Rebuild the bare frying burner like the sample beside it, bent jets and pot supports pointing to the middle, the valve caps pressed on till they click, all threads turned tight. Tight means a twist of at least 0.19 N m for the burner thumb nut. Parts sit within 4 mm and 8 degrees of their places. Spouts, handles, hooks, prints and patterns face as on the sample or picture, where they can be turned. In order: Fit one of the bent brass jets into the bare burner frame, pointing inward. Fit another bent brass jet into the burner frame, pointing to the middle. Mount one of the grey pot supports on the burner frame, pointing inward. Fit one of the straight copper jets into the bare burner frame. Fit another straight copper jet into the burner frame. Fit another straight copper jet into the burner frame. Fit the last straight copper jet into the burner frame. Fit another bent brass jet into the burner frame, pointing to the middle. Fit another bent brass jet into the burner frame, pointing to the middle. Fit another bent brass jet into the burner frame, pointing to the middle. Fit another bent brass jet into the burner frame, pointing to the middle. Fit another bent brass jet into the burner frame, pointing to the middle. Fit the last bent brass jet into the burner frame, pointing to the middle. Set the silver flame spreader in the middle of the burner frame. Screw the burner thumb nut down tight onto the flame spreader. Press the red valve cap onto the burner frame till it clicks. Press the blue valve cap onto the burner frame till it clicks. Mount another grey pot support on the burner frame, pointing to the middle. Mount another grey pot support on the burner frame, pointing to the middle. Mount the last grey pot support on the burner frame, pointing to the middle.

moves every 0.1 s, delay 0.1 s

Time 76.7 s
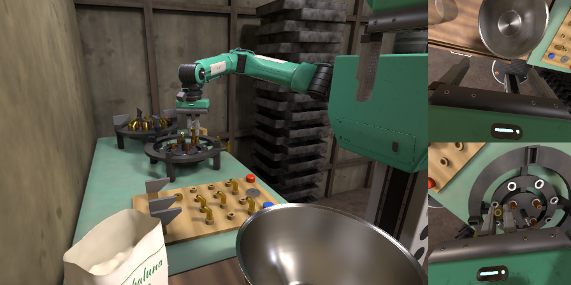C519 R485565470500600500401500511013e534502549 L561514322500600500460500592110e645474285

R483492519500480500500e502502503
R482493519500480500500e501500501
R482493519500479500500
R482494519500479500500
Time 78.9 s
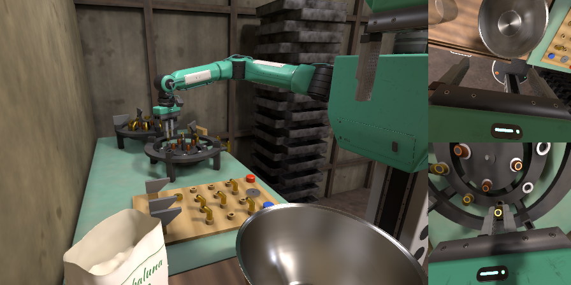C519 R457576499500600499440499420013e534509551 L561514322500600500460500592110e645474285

hold
hold
R501503499
R501507499
R501508500
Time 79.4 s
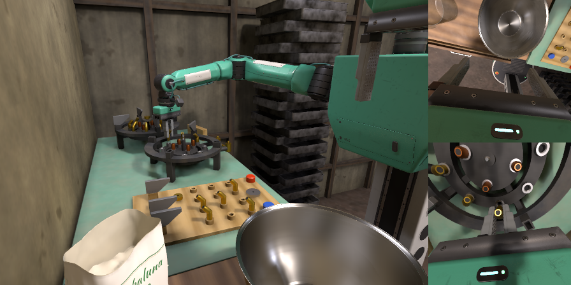C519 R457576498500600499440499420013e534509551 L561514322500600500460500592110e645474285

R501507500
R502508500
R502508500
hold
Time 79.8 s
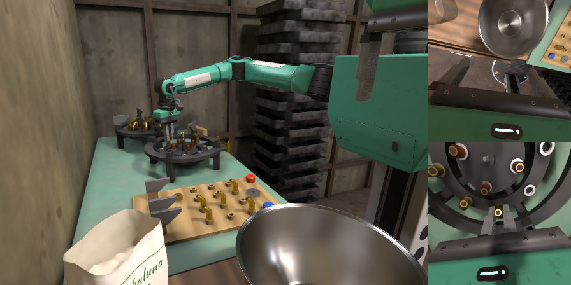C519 R457580498500600499440499420013e534510551 L561514322500600500460500592110e645474285

R501500500
hold
hold
R501500500501500500514
hold
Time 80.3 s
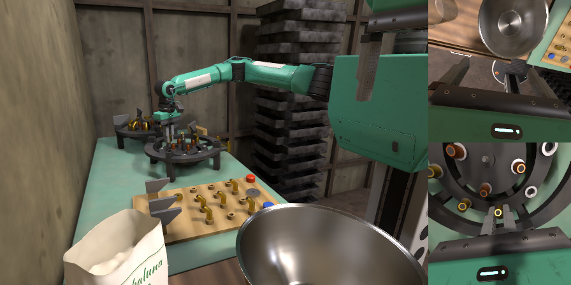C519 R457581498500600499440499420013e534511551 L561514322500600500460500592110e645474285

hold
hold
R501492500
R501483499
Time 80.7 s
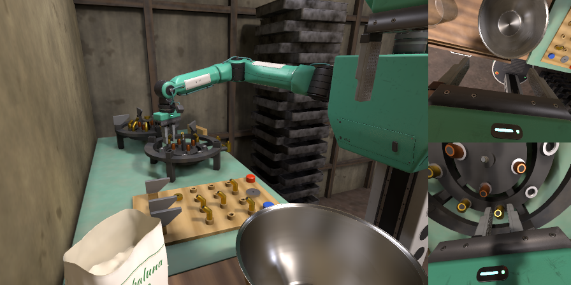C519 R457582499500600500440500420027e534511551 L561514322500600500460500592110e645474285

R504470495499498500500
R510457489500496500500
R519455480500492500500e502484499
R529466469500488500500e501486498
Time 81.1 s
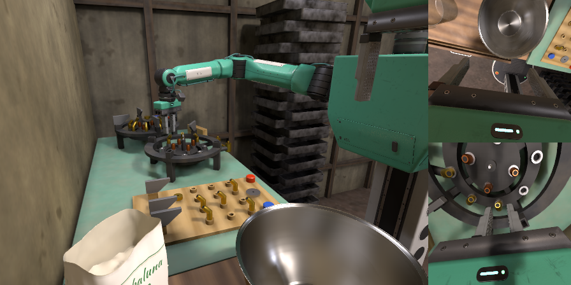C519 R460568495500600499444499417027e535508551 L561514322500600500460500592110e645474285

R535480461500485500506e499490496
R538492458500484500500
R539500456500484499500
R539506456500484499500
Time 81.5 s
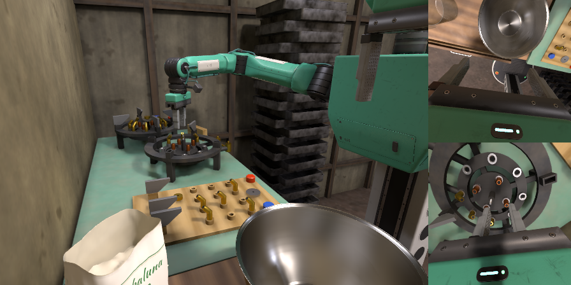C519 R474561479499600500463499407033e535503551 L561514322500600500460500592110e645474285

R538509457500484500500e489496485
R538510458500484500500e488493482
R539510457500483500500
R539511457499483499500
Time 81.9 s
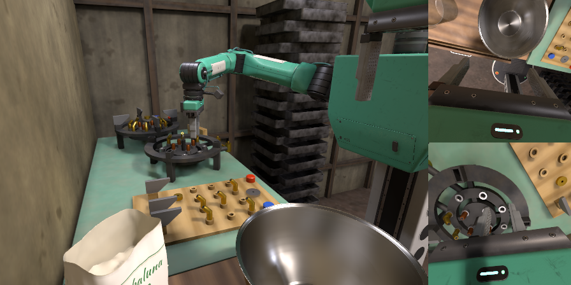C519 R490565461499600500486500401033e531502545 L561514322500600500460500592110e645474285

R538511457499484499500
R538512458500484499500e483495470
R538512458500484500500e482496465
R538514458499484500500e482499461
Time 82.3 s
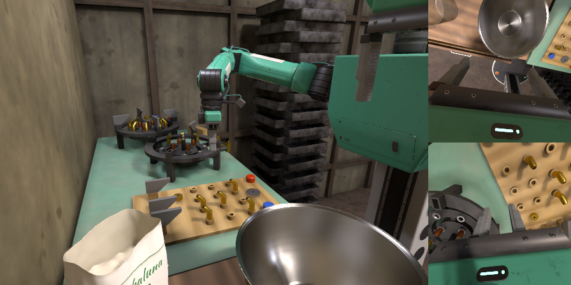C519 R505570443500600501510501400033e525500535 L561514322500600500460500592110e645474285

R536518460499485500500e483501462
R532524465500486500500
R524525476500490500500
R513522488
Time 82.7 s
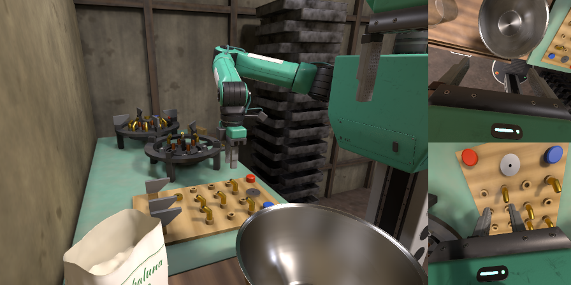C519 R519579427500600501531501405033e517500519 L561514322500600500460500592110e645474285

R504515498499499500500
R501507501
hold
hold
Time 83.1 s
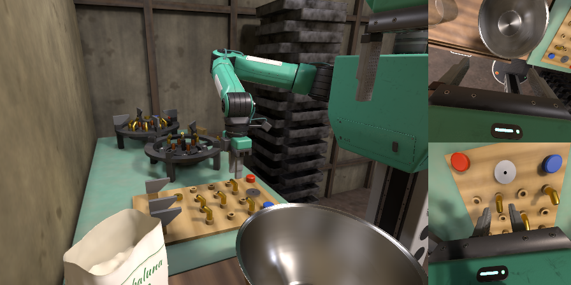C519 R521585425500600500533500405033e515504514 L561514322500600500460500592110e645474285

hold
hold
R500499502
R499500502
hold
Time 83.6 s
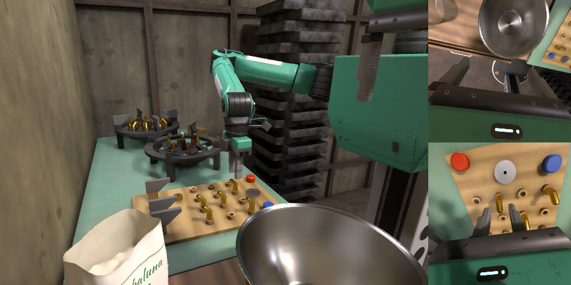C519 R521585425500600500532500405033e515504515 L561514322500600500460500592110e645474285

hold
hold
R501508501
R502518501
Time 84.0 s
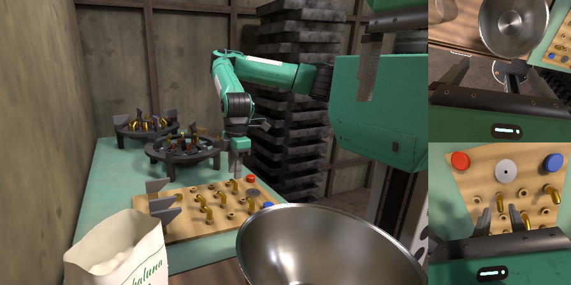C519 R520585425500600500532500405033e515504515 L561514322500600500460500592110e645474285

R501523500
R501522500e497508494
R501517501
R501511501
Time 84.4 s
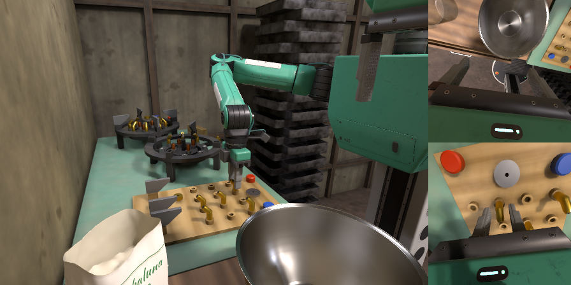C519 R521595425500600500532500405033e514508513 L561514322500600500460500592110e645474285

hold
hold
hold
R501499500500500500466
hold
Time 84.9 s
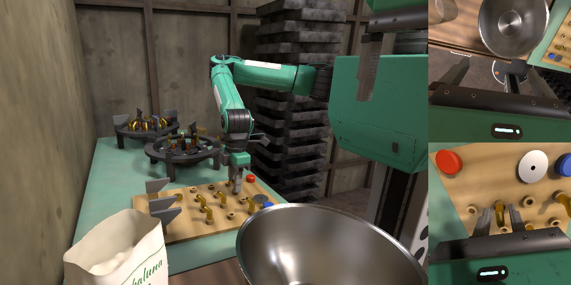C519 R521597426500600500532500405033e514509512 L561514322500600500460500592110e645474285

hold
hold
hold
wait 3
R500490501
